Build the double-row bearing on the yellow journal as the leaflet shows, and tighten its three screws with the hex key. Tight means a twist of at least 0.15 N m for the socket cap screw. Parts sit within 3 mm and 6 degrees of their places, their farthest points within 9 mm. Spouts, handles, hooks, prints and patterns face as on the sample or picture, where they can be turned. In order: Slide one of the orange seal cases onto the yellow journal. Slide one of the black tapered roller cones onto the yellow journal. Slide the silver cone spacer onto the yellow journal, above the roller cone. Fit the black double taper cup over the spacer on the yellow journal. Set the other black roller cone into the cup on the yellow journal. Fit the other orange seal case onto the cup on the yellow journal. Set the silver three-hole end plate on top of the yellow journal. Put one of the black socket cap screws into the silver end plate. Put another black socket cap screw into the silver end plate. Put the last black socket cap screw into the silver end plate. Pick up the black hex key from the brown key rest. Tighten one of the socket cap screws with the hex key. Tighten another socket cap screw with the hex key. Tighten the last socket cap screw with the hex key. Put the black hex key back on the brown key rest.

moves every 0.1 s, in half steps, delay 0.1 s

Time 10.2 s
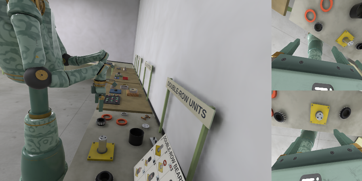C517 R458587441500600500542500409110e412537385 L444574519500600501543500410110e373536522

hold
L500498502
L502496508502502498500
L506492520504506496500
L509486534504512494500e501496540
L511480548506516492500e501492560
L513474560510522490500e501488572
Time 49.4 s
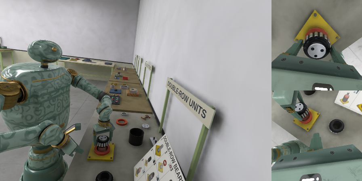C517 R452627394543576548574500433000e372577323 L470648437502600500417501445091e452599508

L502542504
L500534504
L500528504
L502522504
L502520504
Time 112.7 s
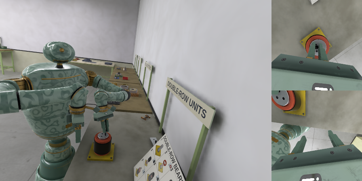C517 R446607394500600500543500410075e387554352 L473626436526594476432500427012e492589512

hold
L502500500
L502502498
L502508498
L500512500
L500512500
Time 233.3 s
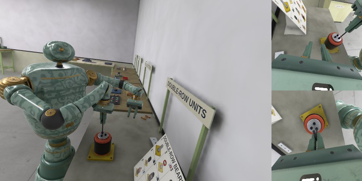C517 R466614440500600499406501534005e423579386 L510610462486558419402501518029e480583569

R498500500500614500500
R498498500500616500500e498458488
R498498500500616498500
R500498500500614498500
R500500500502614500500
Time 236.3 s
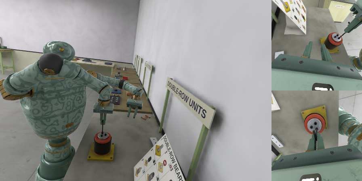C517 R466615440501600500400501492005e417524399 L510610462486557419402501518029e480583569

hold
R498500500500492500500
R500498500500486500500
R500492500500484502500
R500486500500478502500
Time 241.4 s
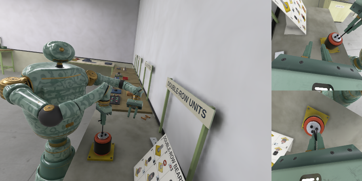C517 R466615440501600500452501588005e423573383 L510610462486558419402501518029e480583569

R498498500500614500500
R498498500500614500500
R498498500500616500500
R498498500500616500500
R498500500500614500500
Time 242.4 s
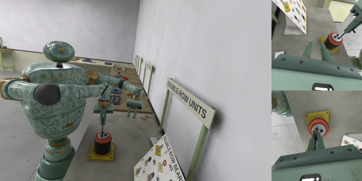C517 R466615440500600500600500498005e421549384 L510610462486558419402501518029e480583569

R498498502500614500500
R498498502500614500500
R498498500500616500500
R498498500502614500500
R498498500502614500500
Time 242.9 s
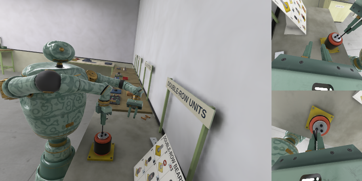C517 R466615440500600499557499418005e420539388 L510610462486558419402501518029e480583569

R498500500500614500500
R498500502500616500500
R498498500500616500500e496472526
R498500500500614500500e498490510
R498500500502614500500e500502498
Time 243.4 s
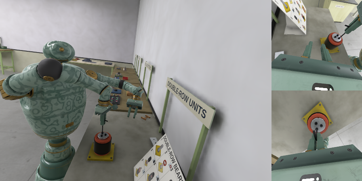C517 R466615440501600499448500415005e418529395 L510610462486557419402501518029e481583569

R498500500502614500500e500500500
R498500500502606500500e498492506
R498498500500562500500
R498496500500514500500
R498490500500490500500
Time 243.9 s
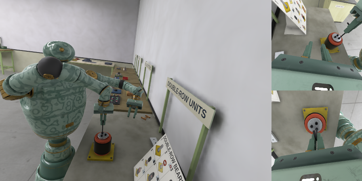C517 R466615440501600500403501477005e418528396 L510610462486557419402501518029e480583569

R498486500500478500500
R500490500500446500500
R500496500498412500500
R500498500498394500500
R500498500500390500500
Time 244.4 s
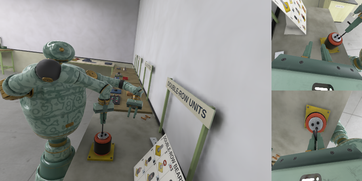C517 R466613440501600499425500434005e419533391 L510610462486558419402501518029e480583569

R500500500500390500500
R498500500498390500500
R498500500498390500500
R500500500498390500500
R500500500500390500500
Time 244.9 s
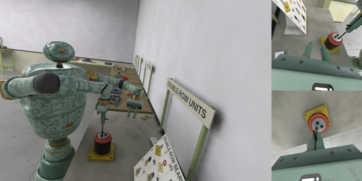C517 R466613440501600500515499401005e421545385 L510610462486558419402501518029e480583569

R498498500500390500500
R498498502498390500500
R498500502498390500500
R498500502498390500500
R500500500500388500500
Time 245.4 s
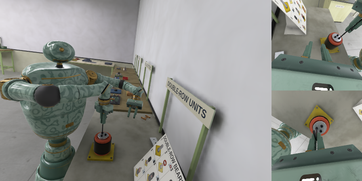C517 R466613440500600500592500460005e422557383 L510610462486558419402501518029e480583569

R500500500500388500500
R498500500498390500500
R498500500498390500500
R498500500500390500500
R500500500500390500500
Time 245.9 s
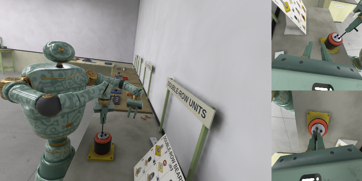C517 R466613440500600499588500548005e422565383 L510610462486558419402501518029e480583569

R500500500500390500500
R498500500498390500500
R498500500498390500500e502544512
R498500500500390500500
R500500500500390500500e500530510
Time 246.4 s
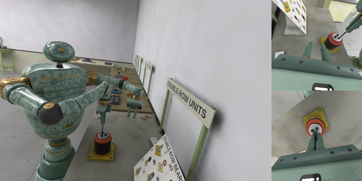C517 R466613440500600499497501600005e423578385 L510610462486558419402501518029e481583569

R500498502500388500500e500512506
R498500502500396500500e500502502
R498500500500434500500
hold
hold
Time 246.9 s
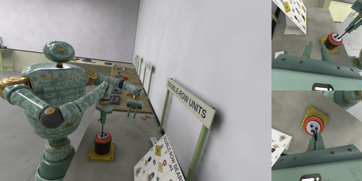C517 R466613440500600500426500568005e423580386 L510610462486558419402501518029e480583569

hold
R500502502
R500504502
R500504500
R498504500500506500500
R498504500500542500500
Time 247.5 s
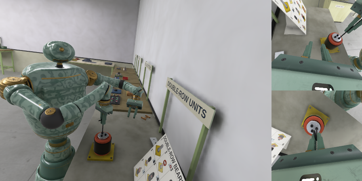C517 R466614440500600499426501568005e423580386 L510610462486558419402501518029e480583569

R498504500500582498500
R498500500500604500500
R498498500500608500500
R498498500500608500500e500460492
R498498500500608500500
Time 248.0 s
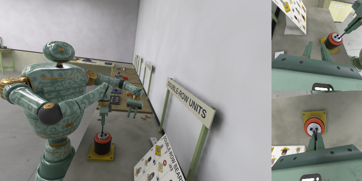C517 R466615440500600500496500600005e423571383 L510610462486557419402501518029e480583569

R498498500500608500500
R498498500500606500500
R498498500500606500500
R498498500500608500500
R498498500500608500500
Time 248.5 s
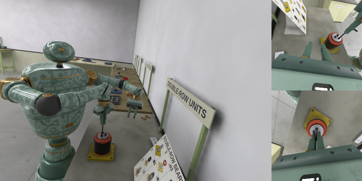C517 R466615440501600500581500559005e422560382 L510610462486557419402501518029e480583569

R500498500500608500500e498466504
R500500500500608500500
R500500500500608500500
R498498500500606500500
R498498500500608500500
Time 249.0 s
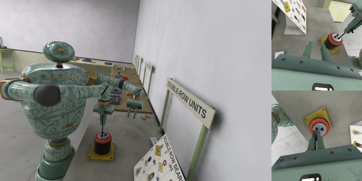C517 R466615440500600499594499465005e421550384 L510610462486558419402501518029e481583569

R498498500500608500500
R498498500500608500500
R500498500500606500500
R498498500500606500500
R498498500500608500500
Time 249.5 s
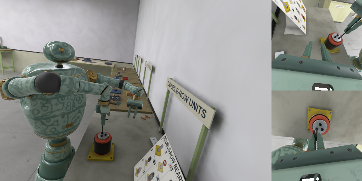C517 R466615440500600499524499403005e420539389 L510610462486558419402501518029e481583569

R498500500500608500500
R498500500500608500500
R498498500500606498500
R498498500500606500500e496474522
R498498500500608500500e498488512
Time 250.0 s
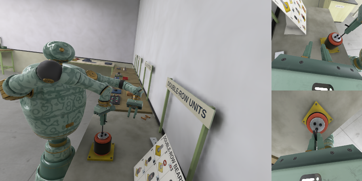C517 R466616440501600500440500420005e418530394 L510610462486558419402501518029e481583569

R498500500500608500500
R498500500500608500500
R498500500500606500500
R498500500500598500500
R498498500500558500500
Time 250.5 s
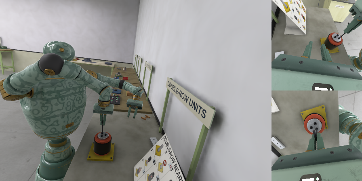C517 R466616440500600500401501514005e417522403 L510610462486557419402501518029e481583569

R498496500500512500500
R498490500500488500500
R498486500500478500500
R500490500500444500500
R500496500498408500500
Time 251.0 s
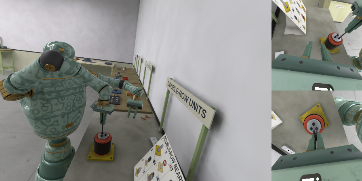C517 R466614440501600500402501517005e416523401 L510610462486557419402501518029e481583569

R500498500498390500500
R500498500500386500500
R498498500500386500500
R498500500500386500500
R500500500498386500500
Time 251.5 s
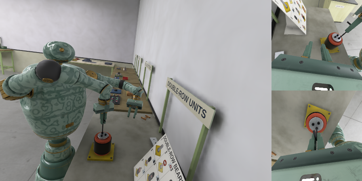C517 R466613440501600500432500426005e419534390 L510610462486558419402501518029e481583569

R500500500498386500500
R500500500498384500500
R498500502500384500500
R498498502500386500500
R498500500498386500500
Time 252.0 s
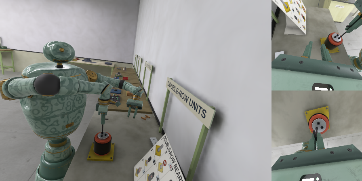C517 R466614440501600500530500405005e421547384 L510610462486558419402501518029e481583569

R498500500498386500500
R500500500498386500500
R500500500498386500500
R498500502500384500500
R498500502500384500500
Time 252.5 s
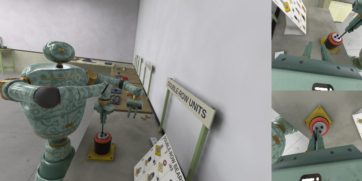C517 R466614440501600499598499478005e422559382 L510610462486558419402501518029e481583569

R498500500498386500500
R500498500498386500500e502530502
R500498500500384500500
R498500500500384500500
R498502500498386500500
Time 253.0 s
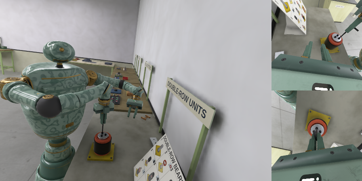C517 R466613440500600500567500574005e423568383 L510610462486557419402501518029e480583569

R498500502498386500500
R498500502500386500500e502548512
R498500500500386500500
R500500500500384500500
R500498500498384500500e502520510
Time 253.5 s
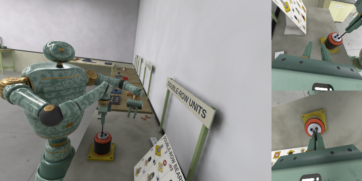C517 R466614440500600500481500598005e423578385 L510610462486558419402501518029e480583569

R500500500498386500500e500504502
R500500500500386500500e500498500
R498500500500392500500
R498498500500432500500
R498498500500474500500
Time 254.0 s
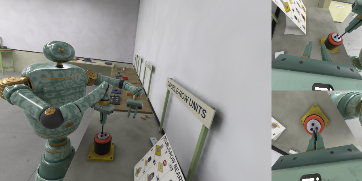C517 R466614440501600499406501534005e423581386 L510610462486558419402501518029e480583569

R500498500
hold
hold
R498502502
R498506502
R500508500
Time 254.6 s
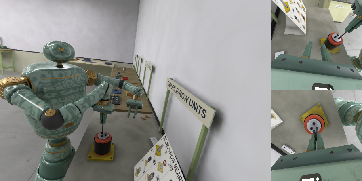C517 R466614440501600500403501523005e423583387 L510610462486558419402501518029e480583569

R500506500500506500500
R498504500500546500500
R498502500500588500500
R498500500500610500500
R498498500500614500500
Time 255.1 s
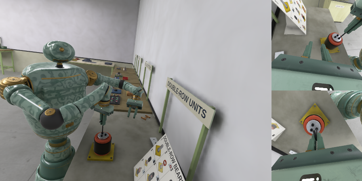C517 R466616440501600500420501561005e423578385 L510610462486558419402501518029e480583569

R498498500500614500500
R498498500500614500500
R498498500500614500500e500460496
R498498500500612500500
R498500500500614500500
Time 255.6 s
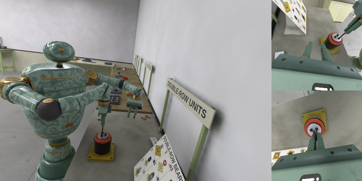C517 R466616440501600499502501600005e422568383 L510610462486557419402501518029e480583569

R498500500500614500500
R498498502500614500500
R498500502502614500500
R498500502502614500500
R498500500502612500500
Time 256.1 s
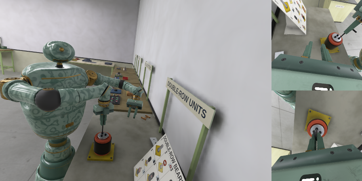C517 R466616440501600499592499540005e422554383 L510610462486558419402501518029e480583569

R498500502502612502500
R500500502500614502500
R500500502500614500500
R498500500502614500500
R498500500502614500500
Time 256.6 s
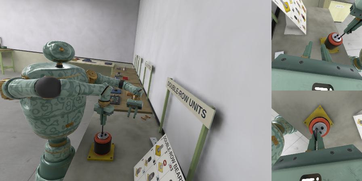C517 R466616440501600499581499442005e421543387 L510610462486558419402501518029e480583569

R498500500500614500500
R498500500500614500500
R498500500500614500500
R498500500502614502500
R498500500502614502500e496470528
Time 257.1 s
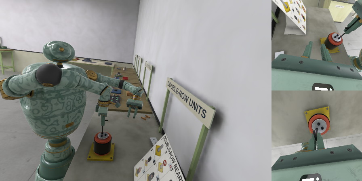C517 R466616440501600499491499400005e419531393 L510610462486558419402501518029e480583569

R498500500500614500500e498486514
R498500502500614500500e500496506
R498500500502612500500e500498502
R498500500502612500500e498492506
R498500502502614500500
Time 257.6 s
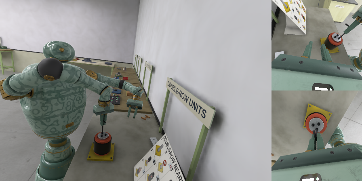C517 R466616440501600500410500457005e418528396 L510610462486558419402501518029e480583569

R498500502500608500500
R498500502500568500500
R498500502500526500500
hold
hold
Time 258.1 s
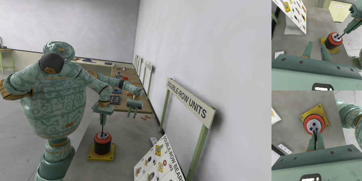C517 R466616440501600499402501517005e417524401 L510610462486558419402501518029e480583569

R500500502500492500500
R500498502500486500500
R500492500502484500500
R500486500502478500500
R498488500500444500500
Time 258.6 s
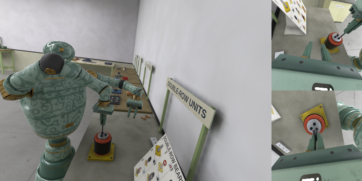C517 R466615440500600499400500508005e417525399 L510610462486558419402501518029e480583569

R498494502500408500500
R500500500500390500500
R502500498500386500500
R500500500498386500500
R498500500498386500500
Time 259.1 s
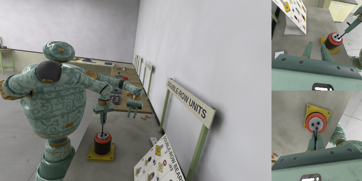C517 R466614440500600500423500437005e419533392 L510610462486558419402501518029e480583569

R498498500500384500500
R500500500500384500500
R500500500498386500500
R498500502498386500500
R498498502498386500500
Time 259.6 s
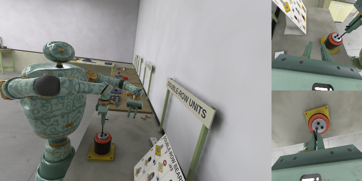C517 R466614440501600499526499404005e421547385 L510610462486558419402501518029e480583569

R498500500500386500500
R500500500500386500500
R498500500498384500500
R498500500498384500500
R498500500500384500500
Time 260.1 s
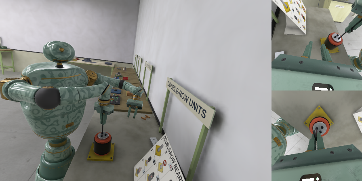C517 R466614440500600499597499475005e422559382 L510610462486558419402501518029e480583569

R500500500500386500500
R500500500498386500500
R498500502498386500500
R498500502500392500500e502546506
R498500500500432500500
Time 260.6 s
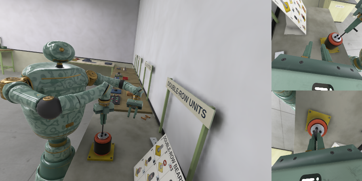C517 R466614440500600499571500571005e423570383 L510610462486558419402501518029e480583569

R498500500500474500500
hold
hold
R500502500
R500504500
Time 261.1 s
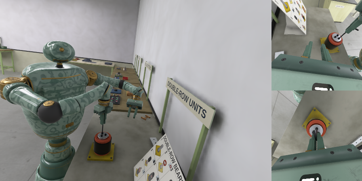C517 R466614440500600500555500584005e423572383 L510610462486557419402501518029e480583569

R500506500500504500500
R498504500500508500500
hold
R500500502
hold
